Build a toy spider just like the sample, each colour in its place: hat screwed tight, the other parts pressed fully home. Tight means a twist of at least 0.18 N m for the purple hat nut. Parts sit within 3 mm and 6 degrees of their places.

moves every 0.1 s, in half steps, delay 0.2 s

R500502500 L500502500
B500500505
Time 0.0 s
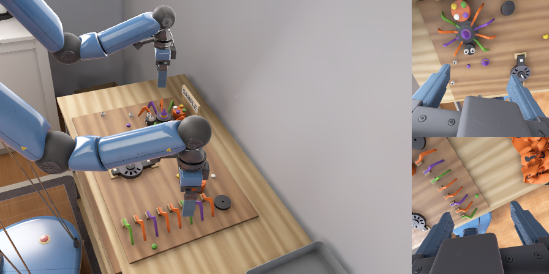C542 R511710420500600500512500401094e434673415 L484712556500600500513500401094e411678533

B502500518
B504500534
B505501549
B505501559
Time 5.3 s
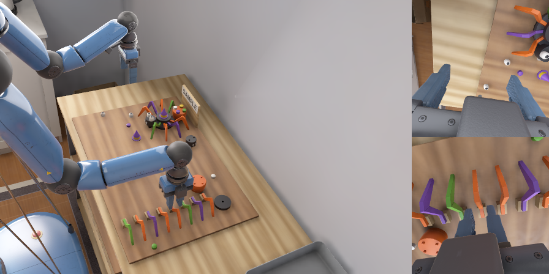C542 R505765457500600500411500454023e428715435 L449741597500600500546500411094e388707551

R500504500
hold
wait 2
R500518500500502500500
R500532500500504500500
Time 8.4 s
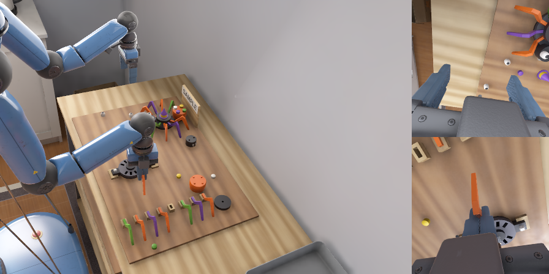C542 R474764483500600499403500476006e412719435 L449741597500600500546500411094e388707551

R480516519
hold
hold
hold
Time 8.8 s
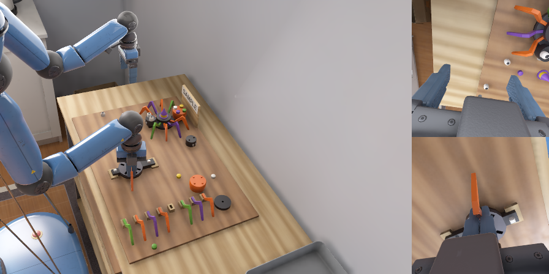C542 R466769490500600500402500481006e409719435 L449741597500600500546500411094e388707551

R498506499
R499510497501500498500
R501514498
R500518500
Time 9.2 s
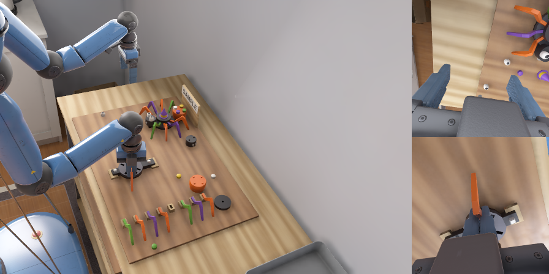C542 R466770490500600500402500481006e409719435 L449741597500600500546500411094e388707551

R500520500
R500516500
R500510500
L500502500
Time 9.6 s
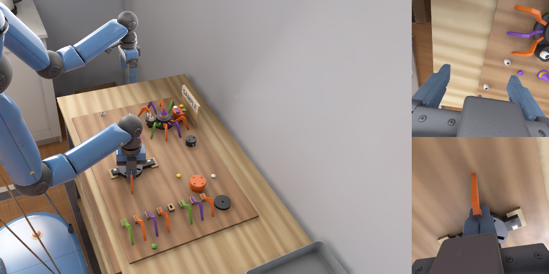C542 R466773490500600500402500481006e408719434 L448741597500600500546500411094e388707551

hold
hold
R500508500500500500515
R500506500500500500507
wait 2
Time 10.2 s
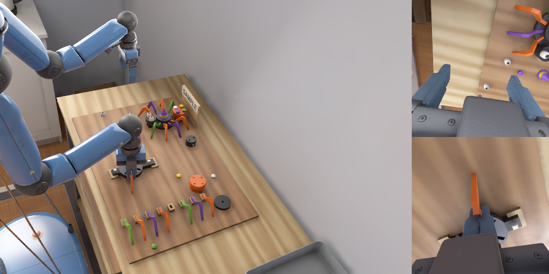C542 R466773490501600500402501481006e408719434 L448741597500600500546500411094e388707551

hold
R500500500
R500488500
R500472500
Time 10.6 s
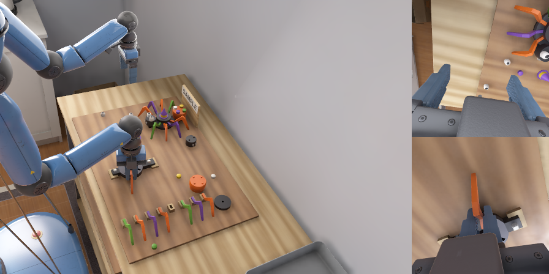C542 R466773490501600500402500481013e408719434 L449741597500600500546500411094e388707551

R500450500
R499438497
R503450483500498500500
R508472466499494502500
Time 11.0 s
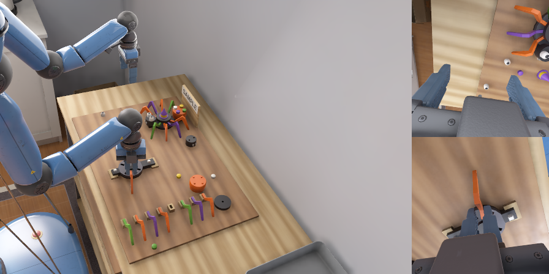C542 R466764489501600500402501481013e409719434 L448741597500600500546500411094e388707551

R516496436499488502500
R526512407500484500510
R530520388500482500500
R531522382500480500500
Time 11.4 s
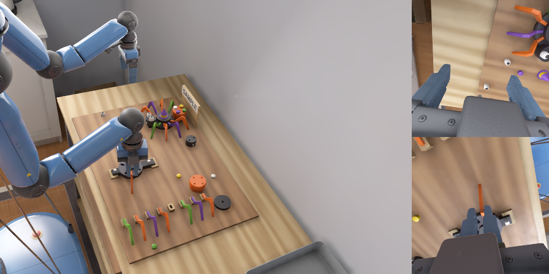C542 R469759479500600500403500474013e408719432 L449741597500600500546500411094e388707551

R530522383498480499500
R527522396498482499500
R521520420498486499500
R514514448498490499500
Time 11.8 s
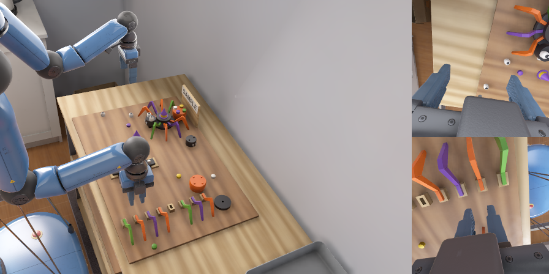C542 R476763453500600501408500460023e402720427 L448741597500600500546500411094e388707551

R508508474
R502504492
hold
hold
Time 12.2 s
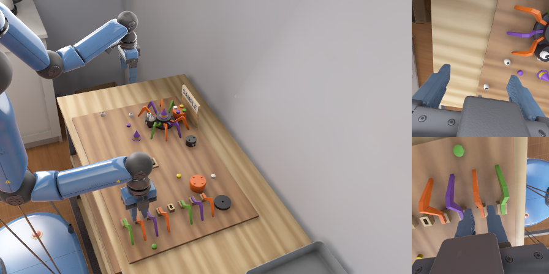C542 R478766443500600501411500455023e401720427 L449741597500600500546500411094e388707551

R500518500497500501500
R501532498
R501532498
R498528499
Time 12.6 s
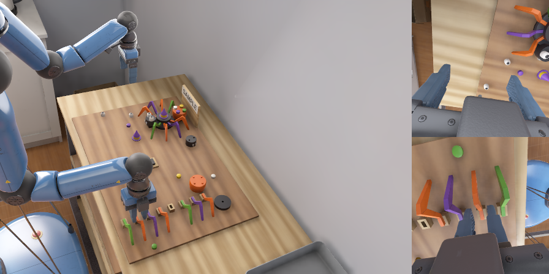C542 R478769443500600499411499455023e401720427 L448741597500600500546500411094e388707551

R500518500
R500506500
hold
R500502500500500500477
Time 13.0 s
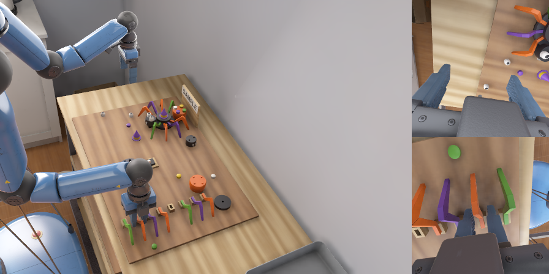C542 R478772443500600499411499455023e400720426 L448741597500600500546500411094e388707551

hold
hold
hold
hold
hold
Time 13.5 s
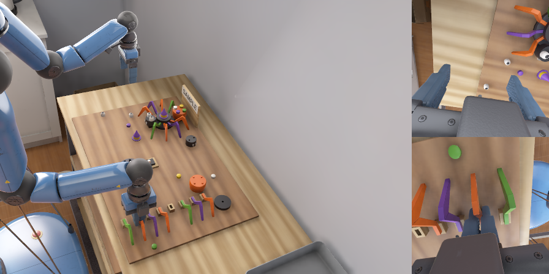C542 R478773443500600499411499455006e400720426 L449741597500600500546500411094e388707551

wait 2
R500488500
R500470500
R500448504500498500500
R498434515500494500500
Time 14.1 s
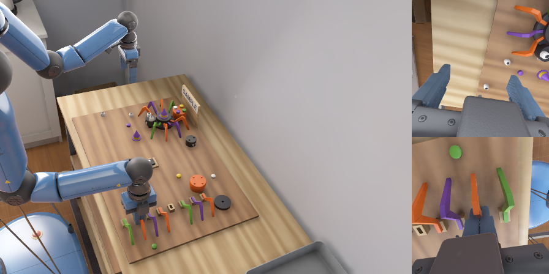C542 R478769443500600499411500455006e401720427 L449741597500600500546500411094e388707551

R498436540501482498500
R499446571502470497500
R497468597502458497500
R495490617501450498500
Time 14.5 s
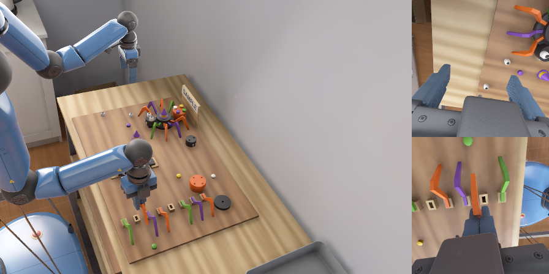C542 R478755452502600500418502443006e404720428 L448741597500600500546500411094e388707551

R493506625501446503500
R493520625499446506500
R494546619500448504500
R495564610502452501500
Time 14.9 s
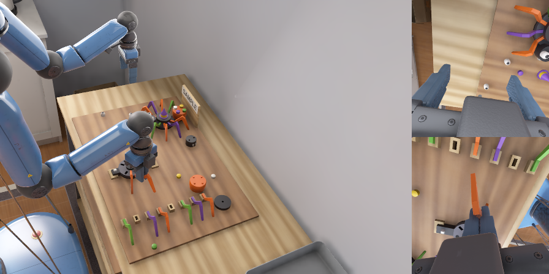C542 R477755479501600499447500415006e413719435 L448741597500600500546500411094e388707551

R496564583502464501500
R497554554502476501500
R499532525503488499500
R500512507
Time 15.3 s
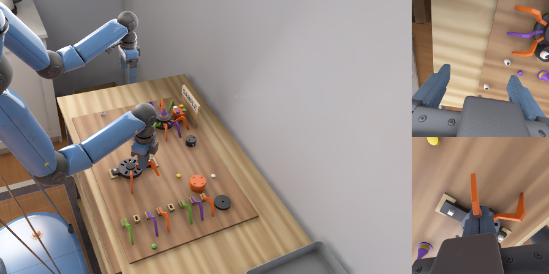C542 R476766497500600499471499404006e418717442 L449741597500600500546500411094e388707551

hold
hold
R501506498
R502512497
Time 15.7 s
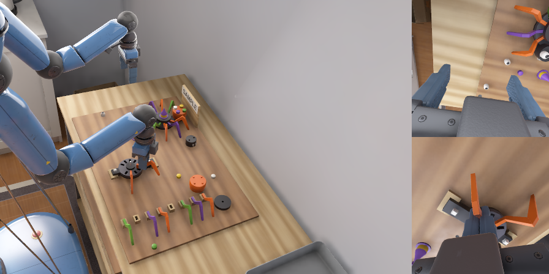C542 R476769499500600500474500403006e418717444 L448741597500600500546500411094e388707551

R501516498
R500518500
R500518500
R500516500
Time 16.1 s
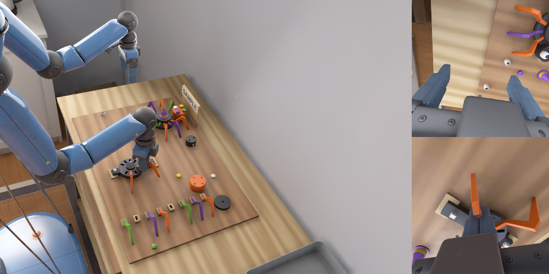C542 R476771498500600500474500403006e418717443 L448741597500600500546500411094e388707551

R500510500
hold
hold
R500508500500500500514
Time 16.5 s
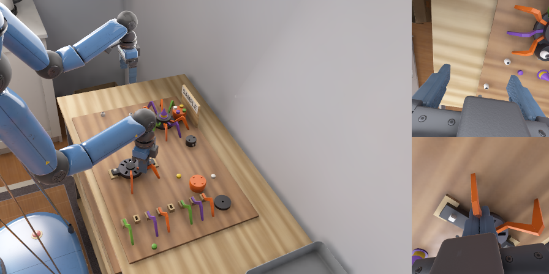C542 R476773498501600500474500403006e418717443 L448741597500600500546500411094e388707551

R500506500500500500507
hold
hold
hold
R498500499
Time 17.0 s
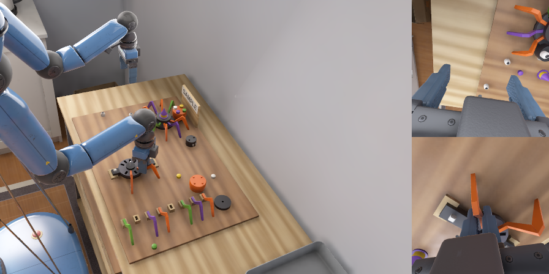C542 R476773498500600500474500403019e418717443 L448741597500600500546500411094e388707551

R498490499
R500476500
R500456500
R501444498
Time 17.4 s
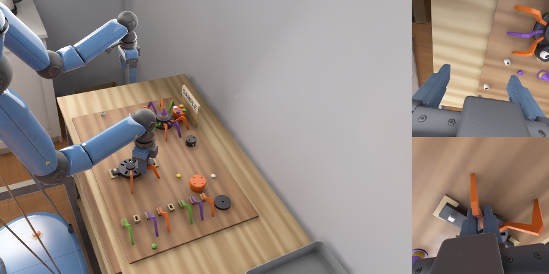C542 R476772498501600500474500403013e418717443 L448741597500600500546500411094e388707551

R507452492499504502500
R516466484499510502500
R539484465500524500500
R559502442500538500510
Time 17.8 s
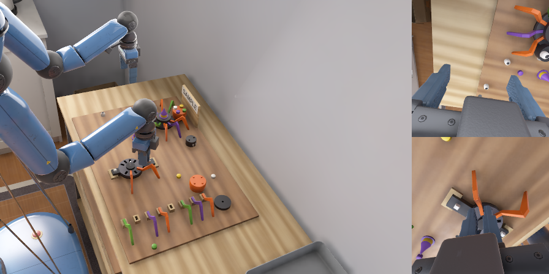C542 R476761498500600500473500404013e419716444 L448741597500600500546500411094e388707551

R575510425500548500500
R585510415500552500500
R589510413500554500500
R586512414498554499500
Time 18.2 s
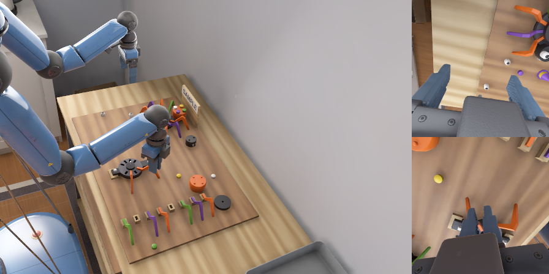C542 R491760483500600500444500417013e426715441 L448741597500600500546500411094e388707551

R579512423498550499500
R567514435498542499500
R546516455498528499500
R523514476501514498500
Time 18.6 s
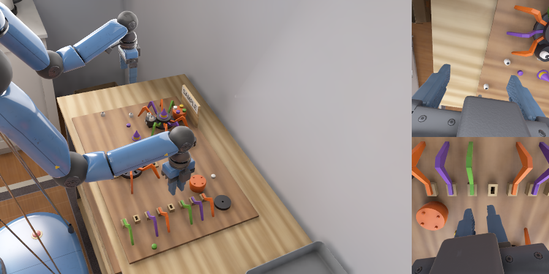C542 R507762467499600500418500442023e434713439 L449741597500600500546500411094e388707551

R508508493501506498500
R501504498
hold
hold
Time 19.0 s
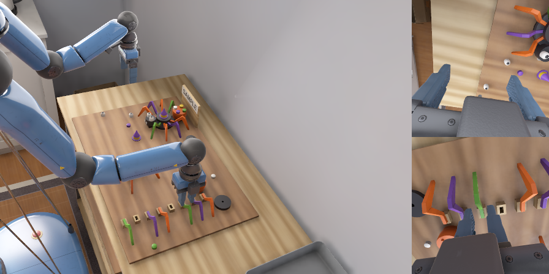C542 R514764461500600501411500455023e438711438 L449741597500600500546500411094e388707551

R500518500498500499500
R500534500
R500534500
R500528500
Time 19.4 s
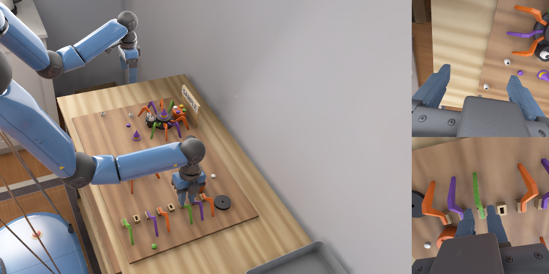C542 R514767461500600500411500455023e438711438 L448741597500600500546500411094e388707551

R500518500
hold
hold
R498500499500500500477
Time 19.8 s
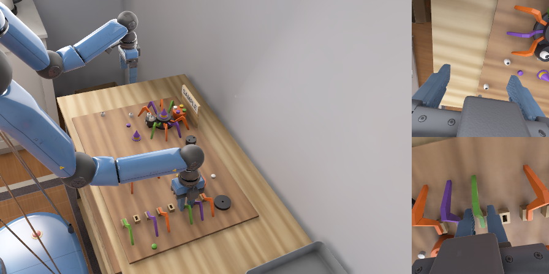C542 R514772461500600500411500455023e438711438 L449741597500600500546500411094e388707551

R498502499
hold
hold
hold
hold
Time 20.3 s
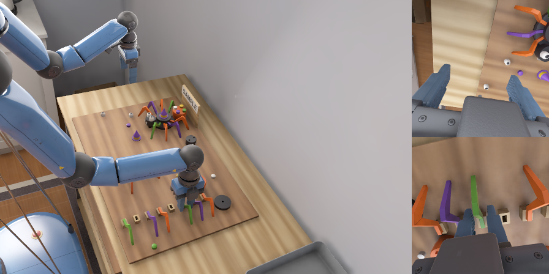C542 R514772460500600500411500455016e437711438 L449741597500600500546500411094e388707551

hold
hold
R500486500
R496470502
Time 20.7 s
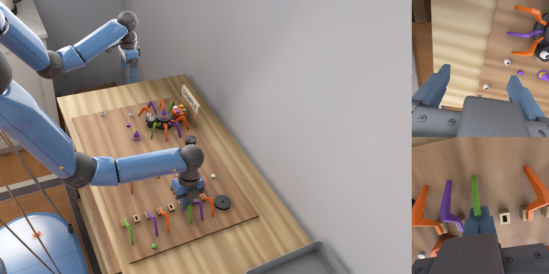C542 R514772460500600500411500455006e438711438 L449741597500600500546500411094e388707551

R483462509500506500500
R464460519500516500500
R437464533500528500500
R411472546500538500500
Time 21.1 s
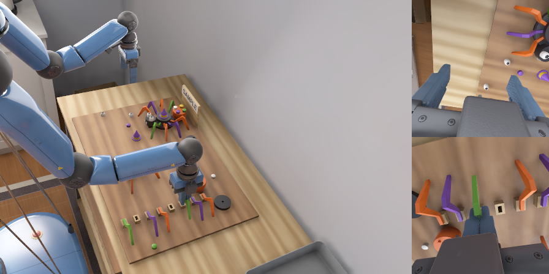C542 R510763463501600500408500460006e434713438 L449741597500600500546500411094e388707551

R396480553499544502500
R388484558501548503500
R387490557502550501500
R389496556502548501500
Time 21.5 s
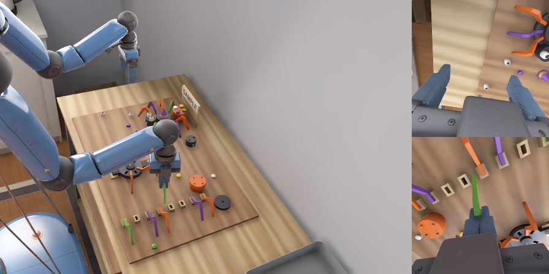C542 R492758472501600499401500487006e424716437 L448741597500600500546500411094e388707551

R394504557501546503500
R402514550501544503500
R427534539502532501500
R453550526502520501500
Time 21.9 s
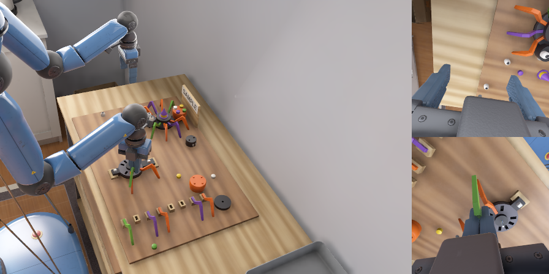C542 R465757486500600499404500527006e408719434 L448741597500600500546500411094e388707551

R477550512502512501500
R494540503
R498524499500500500500
hold
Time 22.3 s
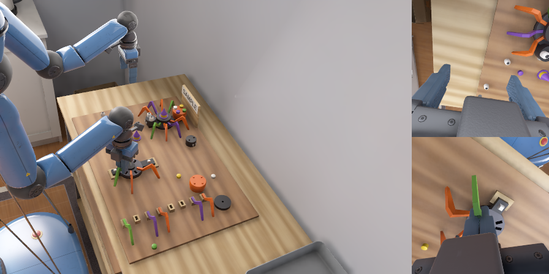C542 R459766489500600500407500536006e405720432 L448741597500600500546500411094e388707551

hold
hold
R500506500
R500510500
R500514500
